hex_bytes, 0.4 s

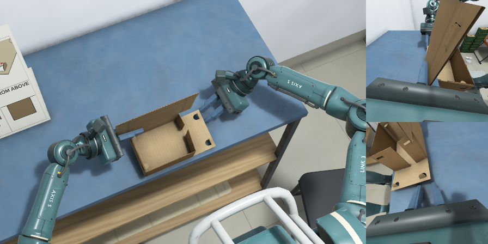R 76 1244 630, -67 68 -31, -42 0 91, 24. L -109 1165 542, 80 37 47, 41 24 -88, 1. Base. Camera 1262, 1 90 44, 100 -1 0

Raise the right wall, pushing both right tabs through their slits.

89B7CC8668048717FFC7B7C57E18177E680B796FF0800800800
